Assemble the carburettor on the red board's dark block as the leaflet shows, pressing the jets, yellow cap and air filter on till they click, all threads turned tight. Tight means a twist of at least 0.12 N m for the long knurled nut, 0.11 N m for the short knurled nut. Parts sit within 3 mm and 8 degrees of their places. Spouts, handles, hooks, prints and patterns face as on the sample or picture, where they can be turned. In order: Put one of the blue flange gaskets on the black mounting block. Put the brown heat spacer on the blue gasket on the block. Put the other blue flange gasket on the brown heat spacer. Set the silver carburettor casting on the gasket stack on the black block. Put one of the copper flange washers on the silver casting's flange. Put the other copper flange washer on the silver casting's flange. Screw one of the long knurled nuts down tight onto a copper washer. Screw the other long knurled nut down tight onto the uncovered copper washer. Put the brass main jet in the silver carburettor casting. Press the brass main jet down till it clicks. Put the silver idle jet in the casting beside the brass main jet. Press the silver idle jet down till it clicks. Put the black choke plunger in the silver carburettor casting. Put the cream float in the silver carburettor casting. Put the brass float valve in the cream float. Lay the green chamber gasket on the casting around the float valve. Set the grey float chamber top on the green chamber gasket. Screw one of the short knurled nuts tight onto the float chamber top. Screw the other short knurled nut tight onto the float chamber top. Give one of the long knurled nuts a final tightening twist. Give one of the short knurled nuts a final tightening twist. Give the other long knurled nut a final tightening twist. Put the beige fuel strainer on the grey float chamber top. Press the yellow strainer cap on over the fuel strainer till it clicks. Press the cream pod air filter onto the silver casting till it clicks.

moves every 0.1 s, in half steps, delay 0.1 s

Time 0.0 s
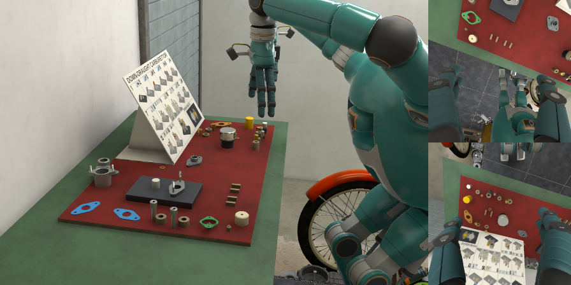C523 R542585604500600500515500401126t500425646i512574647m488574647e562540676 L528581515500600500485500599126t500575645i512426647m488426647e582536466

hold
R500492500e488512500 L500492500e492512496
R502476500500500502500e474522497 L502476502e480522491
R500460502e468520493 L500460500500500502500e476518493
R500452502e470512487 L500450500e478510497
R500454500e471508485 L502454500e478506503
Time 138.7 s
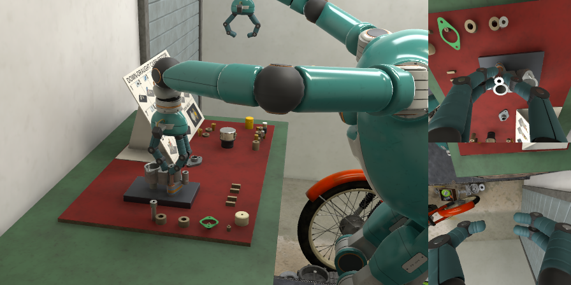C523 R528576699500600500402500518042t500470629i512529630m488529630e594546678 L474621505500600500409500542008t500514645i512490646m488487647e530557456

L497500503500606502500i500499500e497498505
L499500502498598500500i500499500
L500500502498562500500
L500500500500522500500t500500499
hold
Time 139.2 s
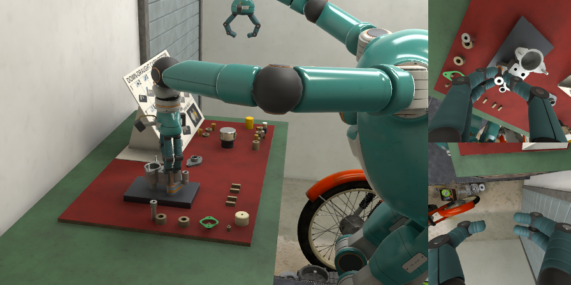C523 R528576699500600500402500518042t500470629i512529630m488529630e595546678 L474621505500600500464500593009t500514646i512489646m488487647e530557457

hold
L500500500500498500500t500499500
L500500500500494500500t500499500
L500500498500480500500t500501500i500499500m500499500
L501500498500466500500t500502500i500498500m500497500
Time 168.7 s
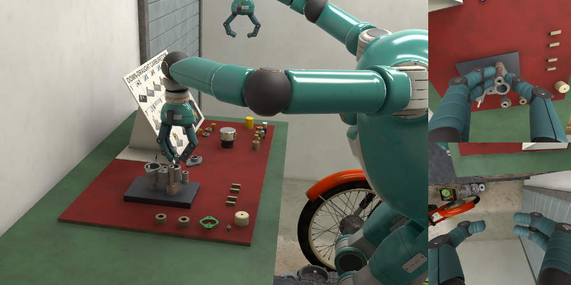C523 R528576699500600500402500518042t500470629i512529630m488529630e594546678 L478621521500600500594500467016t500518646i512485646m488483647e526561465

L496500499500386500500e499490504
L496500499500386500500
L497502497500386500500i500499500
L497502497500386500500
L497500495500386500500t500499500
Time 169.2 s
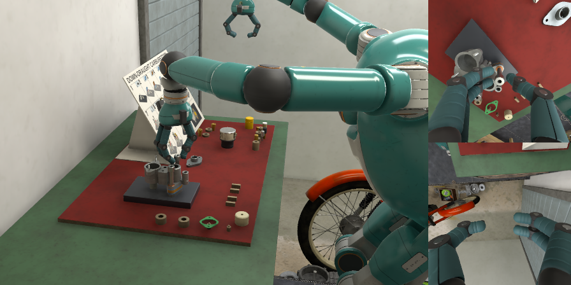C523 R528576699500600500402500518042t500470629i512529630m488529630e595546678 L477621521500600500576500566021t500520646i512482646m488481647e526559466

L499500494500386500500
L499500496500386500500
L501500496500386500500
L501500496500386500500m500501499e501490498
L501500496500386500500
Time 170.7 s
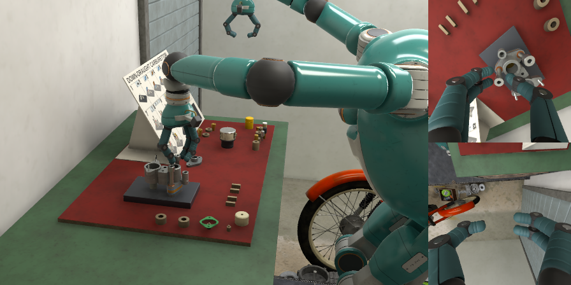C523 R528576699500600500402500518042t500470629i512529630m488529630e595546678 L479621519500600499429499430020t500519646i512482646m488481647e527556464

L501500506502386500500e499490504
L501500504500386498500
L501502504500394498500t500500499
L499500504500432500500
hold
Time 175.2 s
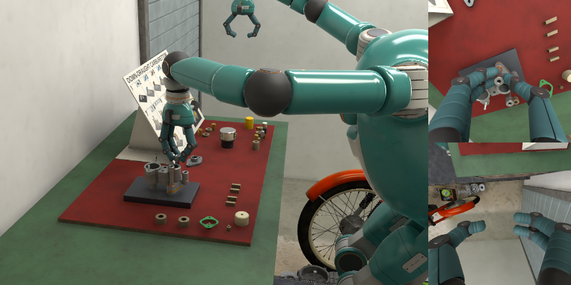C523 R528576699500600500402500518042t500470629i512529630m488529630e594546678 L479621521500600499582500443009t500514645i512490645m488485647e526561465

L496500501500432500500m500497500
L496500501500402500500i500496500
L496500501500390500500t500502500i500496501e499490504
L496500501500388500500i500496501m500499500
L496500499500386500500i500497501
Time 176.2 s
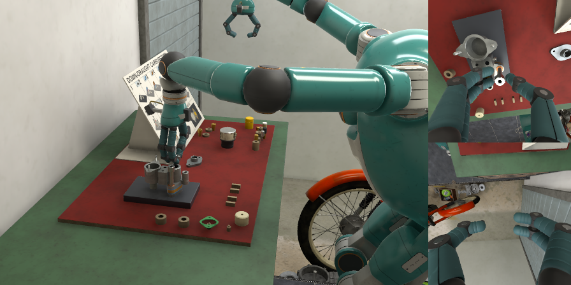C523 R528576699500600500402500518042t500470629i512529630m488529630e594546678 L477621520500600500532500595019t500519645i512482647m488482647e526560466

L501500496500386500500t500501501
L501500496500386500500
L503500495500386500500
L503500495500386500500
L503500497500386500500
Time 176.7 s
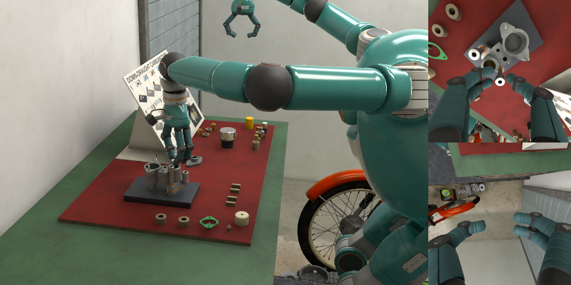C523 R528576699500600500402500518042t500470629i512529630m488529630e594546678 L477621519500600500432500573021t500520646i512482647m488481647e527558464

L504500499500386500500
L504500499500386498500e502488500
L504500501500386498500
L504500501500386500500
L506500500500386500500
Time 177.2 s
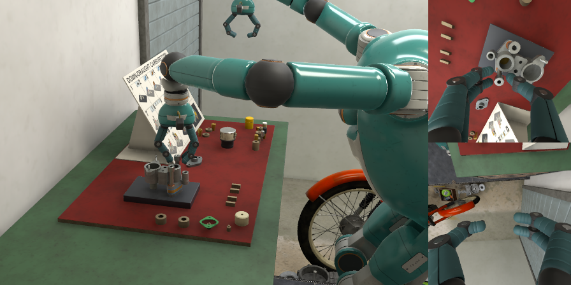C523 R528576699500600500402500518042t500470629i512529630m488529630e594546678 L478621519500600500403500476021t500520646i512482647m488481647e527556464

L504500501500386500500
L503502503500386500500
L501502506500384500500
L501500506500386498500e500490506
L501498506500386500500
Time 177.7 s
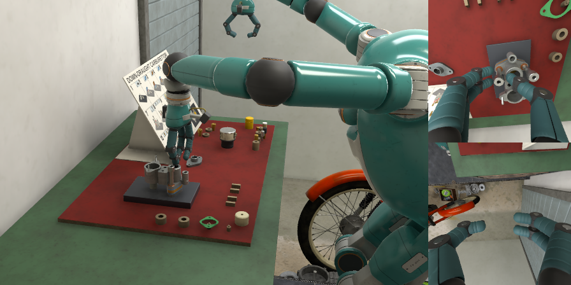C523 R528576699500600500402500518042t500470629i512529630m488529630e594546678 L479621520500600500475500403021t500520646i512482647m488481647e527556464

L503500505500394500500
L510500506500434498500t500497499
L510500506501474498500
Lt500497499
L510500506501500498500t500496498
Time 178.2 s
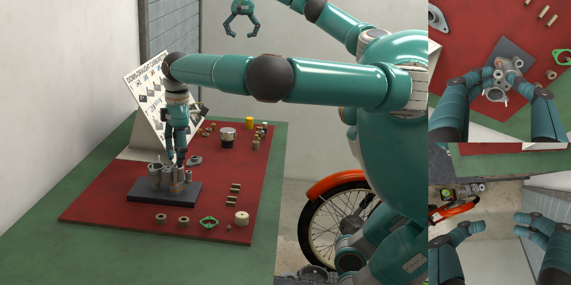C523 R527576699500600500402500518042t500470629i512529630m488529630e594546678 L478621520499600499536500407022t500521646i512482647m488481647e527554465

Lt500493499i500504500m500505500
L510500506501512498500i500505500
L508500506501528498500i500501500m500505500
L507500504500564498500t500496498i500503499m500502499
L506500500500598498500t500490496i500508497m500506498
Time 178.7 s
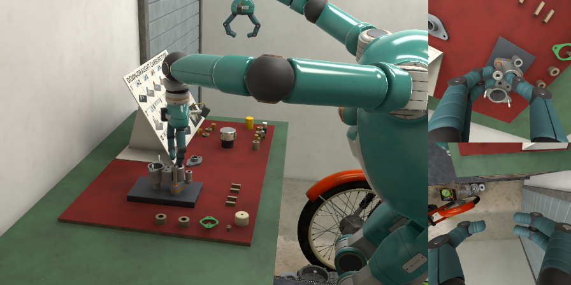C523 R528576699500600500402500518042t500470629i512529630m488529630e594546678 L479621520500600500521500402016t500518646i512482647m488486647e527554464

L501500496500614500500t500486493i500512495m500509495
L497500495500614500500t500486494i500513495m500511496e503500495
L496500493500614500500i500513495
L496500493500616500500i500513495m500510496
L496500491500616500500t500491496i500514495
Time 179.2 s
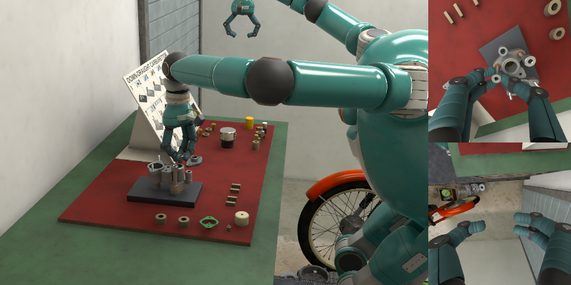C523 R528576699500600500402500518042t500470629i512529630m488529630e595546678 L479621520500600500425500433004t500509642i512486646m488489645e527555464

L495500489498614500500i500513495m500510496
L495500487498614500500t500492497i500512496m500509497
L492498492500614500500t500493497
L488498495500614502500m500508497e499500502
L488500495500614502500t500494498i500511496m500507497e500496502
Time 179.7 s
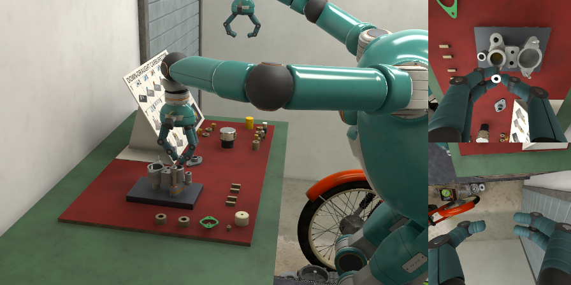C523 R528576699500600500402500518042t500470629i512529630m488529630e594546678 L479621520501600500406501534004t500509643i512486646m488489646e527558464

L486500495500616502500t500496499e500500502
L486500495500616502500t500497499i500509497m500506498
L487500499500614502500
L490500500501614504500t500497499i500507498m500504499
L490500502501614504500t500498499i500505499m500504499
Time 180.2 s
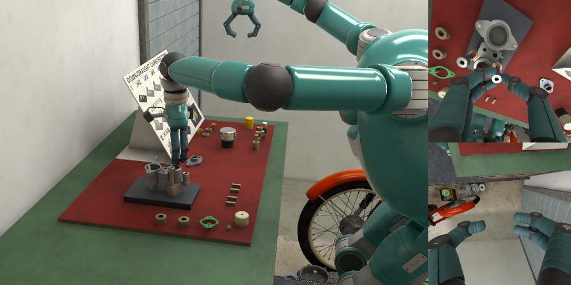C523 R528576699500600500402500518042t500470629i512529630m488529630e594546678 L478621520501600500486501599005t500511644i512487646m488489646e526558465

L493500504500614502500m500502499
L493500506500616502500t500498500i500504499
L494500508502616501500t500499500i500503499m500501500
L496500509502616501500
L498500509500614500500t500499499i500502499e499498504
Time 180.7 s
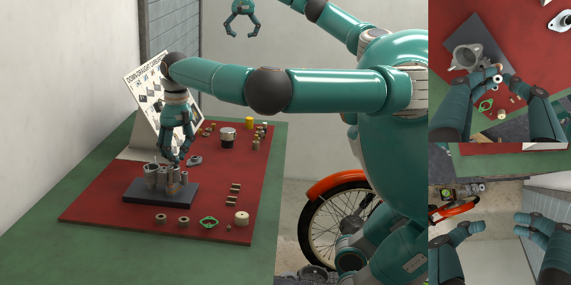C523 R528576699500600500402500518042t500470629i512529630m488529630e594546678 L478621520500600500581500559006t500512645i512488646m488489646e526560465

L502500508500616500500i500501500m500501500e500494502
L502500510502616500500t500501500m500499500
L504500509502616500500t500500501
L506500509502610500500t500498500i500502499m500501499
L505500505502570500500t500497499i500502499m500504499
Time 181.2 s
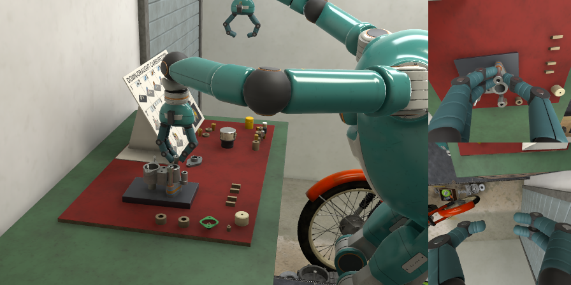C523 R527576699500600500402500518042t500470629i512529630m488529630e594546678 L478621520500600499591500458009t500514645i512488646m488486647e526560465

hold
L503500503500504500500t500499499m500504499
hold
L500500500i500499500
Lt500499500
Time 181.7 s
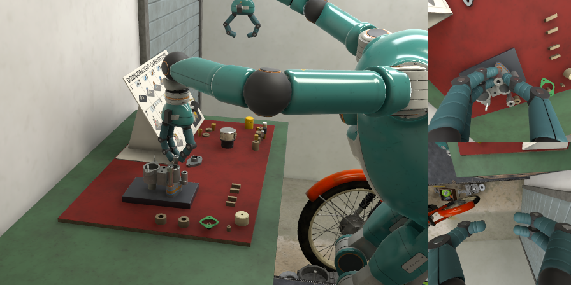C523 R528576699500600500402500518042t500470629i512529630m488529630e594546678 L478621521500600499580500440008t500513645i512490646m488486647e526561464

hold
hold
L500500500500500500500
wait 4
L502500501500498500500t500499500m500502500
L503500503500492500500t500501500m500499500
L503500503500480500500t500502500i500498500m500498500
L501500504500464500500t500503500i500496500m500497500
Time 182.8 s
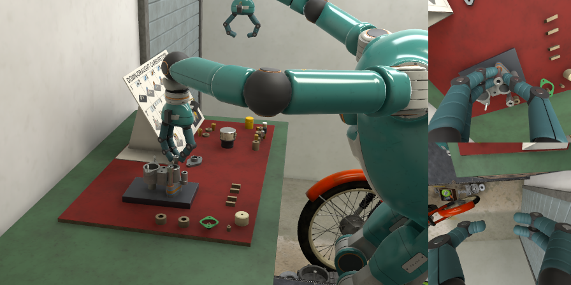C523 R528576699500600500402500518042t500470629i512529630m488529630e594546678 L478621521500600500581500442009t500514645i512489646m488486647e526561464

L499500502500432500500t500504500i500495500m500497500
L497500503500402500500
L496500501500390500500i500498500m500498499
L496500499500386500500
L495500497500386500500
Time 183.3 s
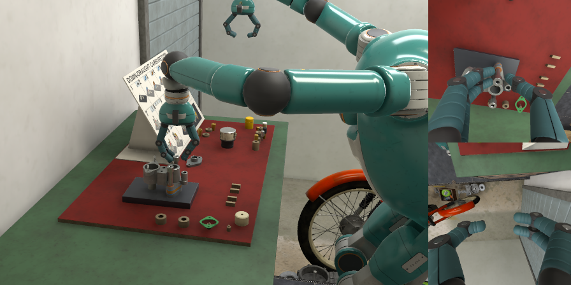C523 R528576699500600500402500518042t500470629i512529630m488529630e594546678 L478621521500600499600500507018t500518645i512484646m488482647e526561465

L495500497500386500500t500501500i500499500e500490502
L495500497500386500500i500498501
L497500495500386500500m500501500
L499502494500386500500
L499500496500386500500
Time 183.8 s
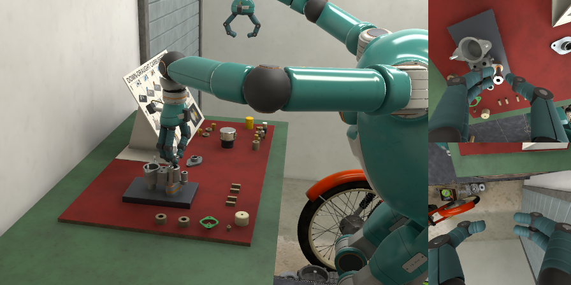C523 R528576699500600500402500518042t500470629i512529630m488529630e595546678 L477621521500600499542500591020t500519645i512483646m488481646e526560466

L501500496500386500500
L501500496500386500500
L503500495500386500500e501492496
L503500497500386500500
L503500497500386500500
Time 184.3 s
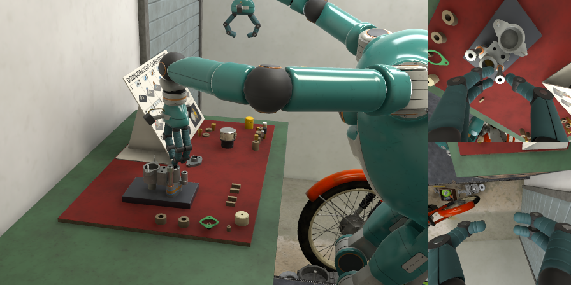C523 R527576699500600500402500518042t500470629i512529630m488529630e594546678 L477621519500600500440500580019t500519645i512482646m488482646e527559464

L503500497500386500500
L504500499500388500500
L504500501500386500500e502488500
L506500500500386498500
L504498501500386498500
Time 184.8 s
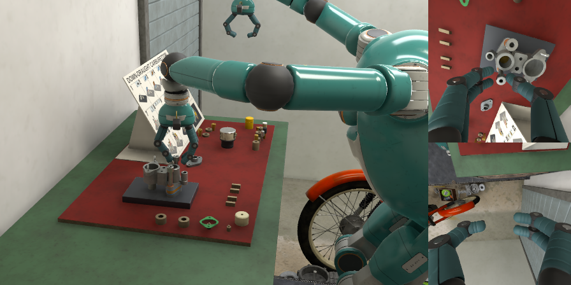C523 R528576699500600500402500518042t500470629i512529630m488529630e594546678 L478621519500600500401500486020t500519645i512482647m488482646e527557464

L505502503500386500500
L503500503500386500500
L503500503500386500500
L501500504500386500500
L501500506500386500500
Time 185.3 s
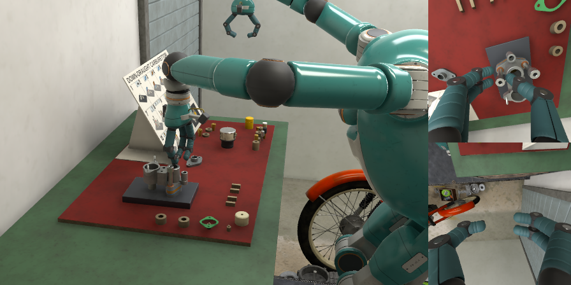C523 R528576699500600500402500518042t500470629i512529630m488529630e594546678 L479621519500600500465500406020t500519645i512482647m488482646e527556464

L500500506500394500500e500490506
L499500504500432500500
hold
hold
hold
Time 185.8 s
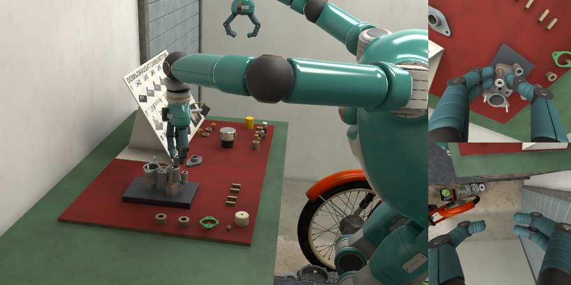C523 R528576699500600500402500518042t500470629i512529630m488529630e594546678 L479621521500600500536500407020t500519645i512482647m488482646e527554465

L501500498500512500500t500496500i500505500m500504500
L501500498500528500500
L500500498500562500500t500496500m500504500
L499500496500596500500t500498499i500502499
L499500494500612500500t500491497i500507498m500507498
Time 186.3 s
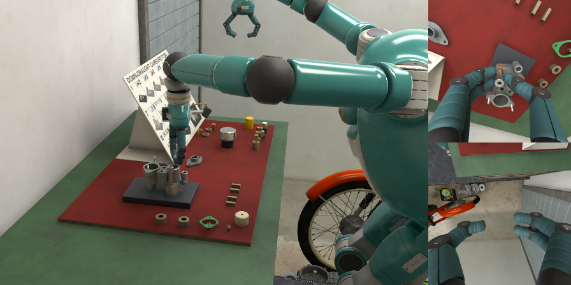C523 R528576699500600500402500518042t500470629i512529630m488529630e594546678 L479621520500600500512500401012t500516645i512486647m488485646e527555464

L499500494500614500500t500498500i500502500m500501500
L497500497500616500500t500494498i500505498m500505498
L496500499500616500500t500490496i500506498m500508497e499500502
L496500501500616500500m500507497
L497498503500616500500t500491497i500503499m500506498
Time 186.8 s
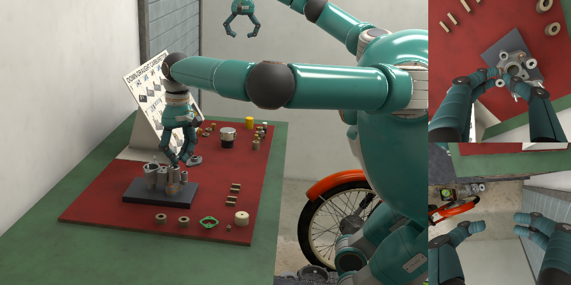C523 R528576699500600500402500518042t500470629i512529630m488529630e594546678 L478621518500600499419500441006t500513645i512492645m488487646e527557463

L497498505502616500500t500493497
L498498507502616500500t500494498i500498501m500504499
L500500508500616500500t500495498i500497501m500503499
L500500510500618500500t500496498
L502500510500618500500t500497498i500497501m500502499e498500507
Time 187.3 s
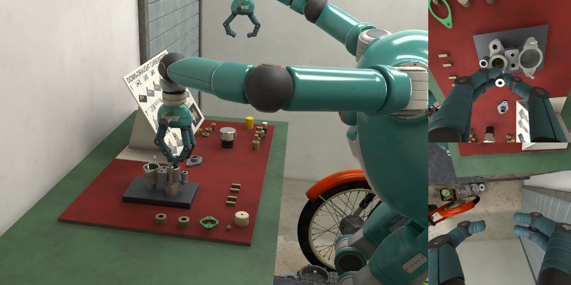C523 R527576699500600500402500518042t500470629i512529630m488529630e594546678 L477621518500600499410500543006t500514645i512494644m488487646e527558464

L504500509500616500500t500496499m500502500e499500504
L504500507500614500500t500495498i500499500e497504505
L503500505500616498500t500493498i500502500m500504499e499502504
L503500505500616498500i500502500
L503500505500616500500t500495498i500501500
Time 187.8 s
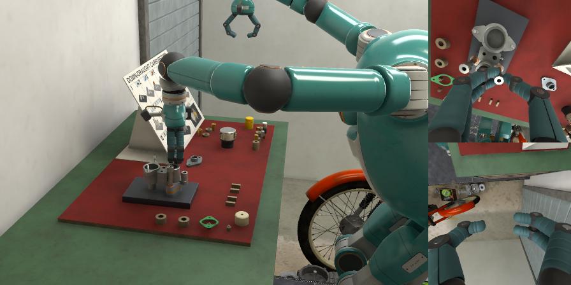C523 R528576699500600500402500518042t500470629i512529630m488529630e594546678 L476621520500600499497500600007t500514645i512492645m488487646e526559465

L505500505500616500500t500497499i500499500m500503499
L507500502500616500500t500498499m500503499
L505500503500616500500t500499500i500497501m500502499
L505500503500616500500t500501500
L506500500500614500500
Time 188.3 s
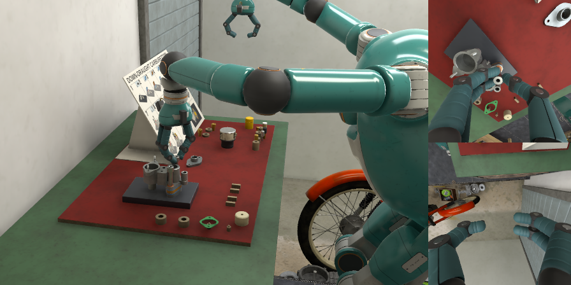C523 R528576699500600500402500518042t500470629i512529630m488529630e594546678 L477621521500600499587501550006t500513645i512492645m488486647e526561465

L506500500500614500500m500502500
L504500501500616498500t500499500m500504499e500498500
L504500501500608498500t500497499i500501500
L505498503502568500500
L503500503502524500500
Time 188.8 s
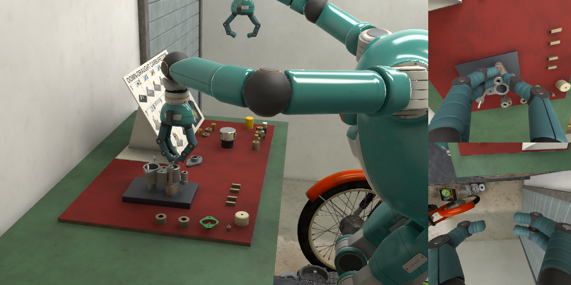C523 R527576699500600500402500518042t500470629i512529630m488529630e594546678 L478621521500600499586500449008t500513645i512490646m488486647e526561465

L503500503t500499500m500503499
Li500499500
L500500500500500500500m500502499
hold
hold
